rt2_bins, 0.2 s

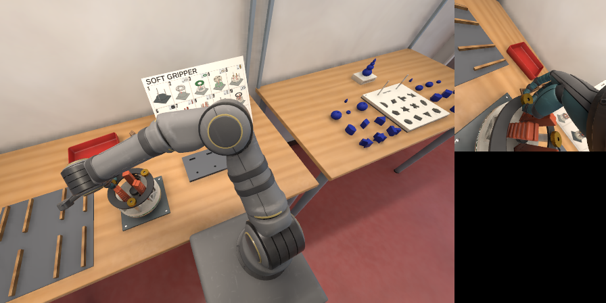R 394 365 128, 0 0 -100, 98 20 0, 13, tips 6 26 103, 20 52 104, -1 51 104. Base. Camera 7 132 662, 55 -23 -80, -38 -93 0

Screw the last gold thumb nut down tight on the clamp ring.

0 128 128 128 128 128 108 253 129 128 128 128 128 128 128 129 129 128 128 128
